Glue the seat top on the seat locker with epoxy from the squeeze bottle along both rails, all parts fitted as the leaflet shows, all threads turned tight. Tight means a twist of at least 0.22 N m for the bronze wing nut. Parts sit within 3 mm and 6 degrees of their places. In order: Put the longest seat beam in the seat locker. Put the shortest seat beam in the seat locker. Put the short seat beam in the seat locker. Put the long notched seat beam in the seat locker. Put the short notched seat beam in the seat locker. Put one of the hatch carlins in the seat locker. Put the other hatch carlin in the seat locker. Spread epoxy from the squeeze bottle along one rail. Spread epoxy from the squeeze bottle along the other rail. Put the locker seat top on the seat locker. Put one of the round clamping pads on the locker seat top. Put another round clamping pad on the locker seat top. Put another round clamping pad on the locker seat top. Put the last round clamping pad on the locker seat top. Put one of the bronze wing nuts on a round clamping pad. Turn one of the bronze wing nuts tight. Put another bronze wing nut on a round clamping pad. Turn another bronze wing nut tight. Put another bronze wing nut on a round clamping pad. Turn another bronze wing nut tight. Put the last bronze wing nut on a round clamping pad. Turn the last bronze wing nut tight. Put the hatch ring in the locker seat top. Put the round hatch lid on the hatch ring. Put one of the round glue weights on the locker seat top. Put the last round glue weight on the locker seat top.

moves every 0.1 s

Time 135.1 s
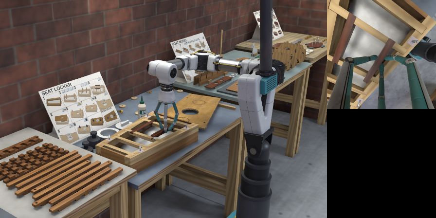C522 R505716721500600501582501443022t500479700i514509699m487508699e551651796

R501507499
R500507499
R500507498
R500508498
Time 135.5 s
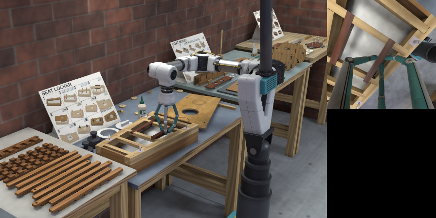C522 R505718721500600501582501443022t500479700i514509699m487508699e551652796

R500508499
R500507499
hold
hold
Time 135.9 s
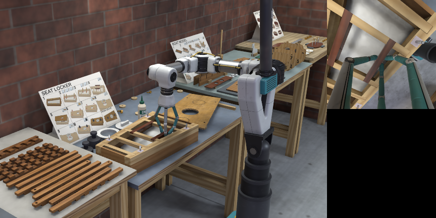C522 R505720721500600501582501443022t500479700i514509699m487508699e551654796

Ri500497499m502496499
R500501499t500503499i500498499m501498499
Rt500499500i500500501m499500500
Ri501500500m499500500
Rt500498500i502501500m498501500
